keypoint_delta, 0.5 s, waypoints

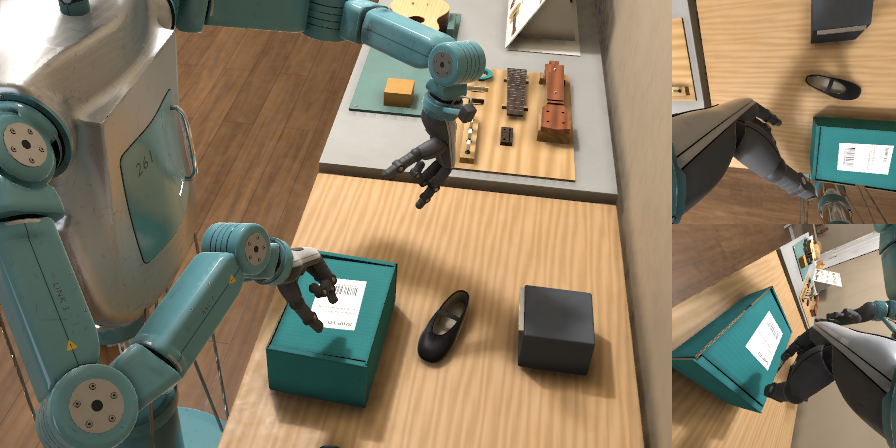R -20 866 889, 45 88 -16, 34 0 94, 29, tips 15 17 125, 15 78 126, 7 44 74. L 114 810 1115, -68 62 -38, -51 -78 -36, 71, tips 15 12 123, 15 -105 124, 7 -43 74. Base. Camera 1801, 0 62 78, 100 0 0

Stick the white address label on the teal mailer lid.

R476444414487500463514501538t500471498i500527497m500500500 L500500500498496498502503502t500500500i500500500m500500500 B500500500
